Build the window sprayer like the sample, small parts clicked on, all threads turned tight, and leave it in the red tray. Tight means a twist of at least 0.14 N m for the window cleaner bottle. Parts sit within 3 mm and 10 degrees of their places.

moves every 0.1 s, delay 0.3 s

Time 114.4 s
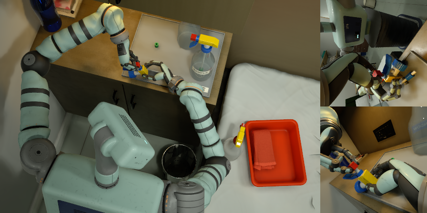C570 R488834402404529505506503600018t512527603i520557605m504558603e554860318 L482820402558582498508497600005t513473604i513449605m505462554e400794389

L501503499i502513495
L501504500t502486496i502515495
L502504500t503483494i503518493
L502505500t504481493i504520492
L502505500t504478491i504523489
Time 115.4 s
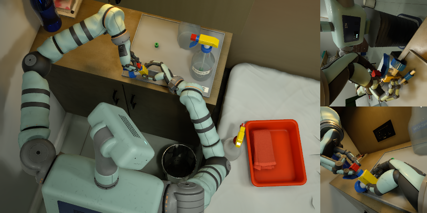C570 R488834401404529505507503600018t512527603i520557605m504558603e554860318 L482822402558581498508497600003t511471604i514449605m505462553e401795389

L499498500
L499497500
hold
Lt505476489i505524488m500500499
Lt504483494i503517493
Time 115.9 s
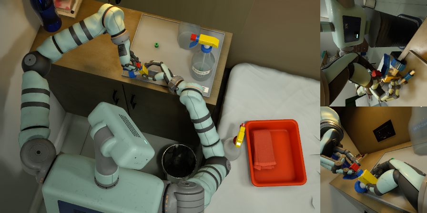C570 R488834402404529505506503600018t512527603i520557605m504558603e554860318 L482822402558582498508497600003t512471604i513449605m505462553e401795389

Lt504488496i502513496
hold
hold
hold
Lt501494498i501507498
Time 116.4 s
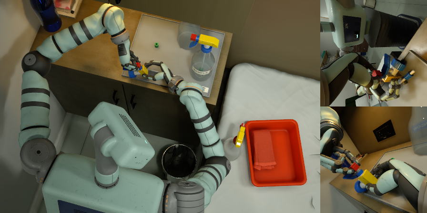C570 R488834402404529505506503600018t512527603i520557605m504558603e554860318 L482821402558582498508497600004t513472604i513449605m506462552e401795389

L499498499t499500500i500500499
Lt500501500i500499500
Lt500501500i500499500
L498495499t500502500i500498500
L495492499t500503500i500498500
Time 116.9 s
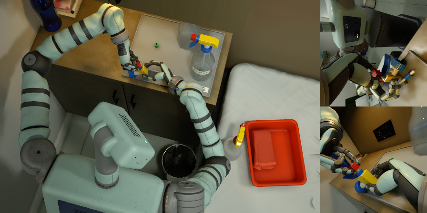C570 R488834402404529505506503600018t512527603i520557605m504558603e554860318 L482821403558582498508497600006t513473604i513447605m506462552e400795389

L492488499t500507500i500492500m500501504
L490485499i500494500m500501505
L491486499m500500505
L494490499m500500505
L497494499t500501500m500500505
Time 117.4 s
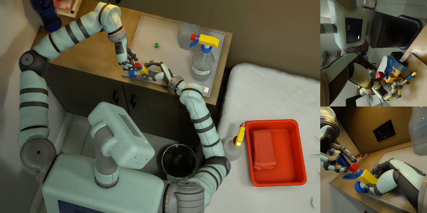C570 R488834402404529505506503600018t512527603i520557605m504558603e554860318 L479817403558582498508497600013t513478604i513442606m506463554e399793389

hold
L499499499
Lm500500501
hold
hold
Lt500489500i504508500m499502503
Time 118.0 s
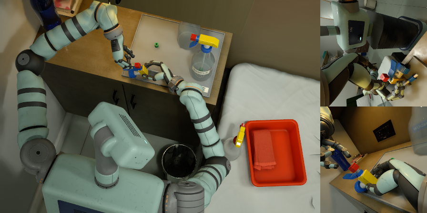C570 R488834402404529505506503600018t512527603i520557605m504558603e554860318 L477814403558582498508497600017t513481604i513439606m506463561e397791388

Lt500488500i504507501m499498507
Lt500489500i504507501m499498508
Li502508499m500498507
Li501508499m500500505
Lm500501504
Lm500501504
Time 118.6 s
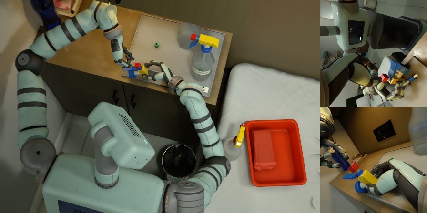C570 R488834402404529505506503600018t512527603i520557605m504558603e554860318 L477814403558582498508497600004t513471604i517446607m505463568e397791388

Lm500501504
Lm500500504
Lm500500505
Lm500500505
Lm500500504
L500499499500500501500m500500504
L501497499499500505500m500500504
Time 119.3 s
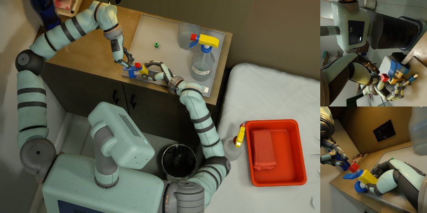C570 R488834402404529505506503600018t512527603i520557605m504558603e554860318 L477814403558582498508497600000t513468604i518453606m505464579e397791388

L503495499498499509500m500499504
L505496499496497515500m500499504
L506498499495496519500m500499504
L506500499496497517500m500499504
L504502499498498512500m499499504
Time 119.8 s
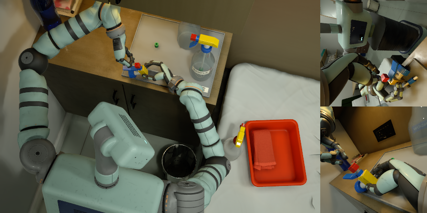C570 R488834402404529505506503600018t512527603i520557605m504558603e554860318 L477814403549587496507500600000t513468604i518454606m505463586e400789389

L501501499499499506500m500499504
Lm500499504
Lm500498504
Lm500498504
Lm500498504
